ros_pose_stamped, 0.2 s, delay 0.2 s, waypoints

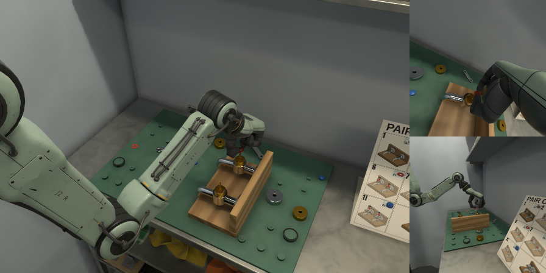R 622 -45 136, 0 0 -100, 100 -8 0, 6, tips 22 38 129, 24 71 131, 8 54 76, -14 52 67. Base. Camera 7 -443 841, 56 49 -66, 64 -77 -3
pose: {position: {x: 0.6218, y: -0.0453, z: 0.1360}, orientation: {x: -0.736, y: -0.677, z: 0.000, w: 0.003}}
gripper: {position: 0.0055}
thumb: {thumb_x: 0.0222, thumb_y: 0.0378, thumb_z: 0.1286}
index: {index_x: 0.0241, index_y: 0.0709, index_z: 0.1307}
middle: {middle_x: 0.0083, middle_y: 0.0540, middle_z: 0.0759}
ring: {ring_x: -0.0143, ring_y: 0.0521, ring_z: 0.0674}
base: {forward: 0.0000, left: 0.0000, turn_left: 0.000}

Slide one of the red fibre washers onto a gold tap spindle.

pose: {position: {x: 0.6218, y: -0.0454, z: 0.1339}, orientation: {x: -0.736, y: -0.677, z: 0.000, w: -0.002}}
gripper: {position: 0.0000}
thumb: {thumb_x: 0.0222, thumb_y: 0.0428, thumb_z: 0.1276}
index: {index_x: 0.0256, index_y: 0.0659, index_z: 0.1276}
middle: {middle_x: 0.0083, middle_y: 0.0540, middle_z: 0.0758}
ring: {ring_x: -0.0143, ring_y: 0.0522, ring_z: 0.0674}
base: {forward: 0.0002, left: 0.0000, turn_left: -0.001}
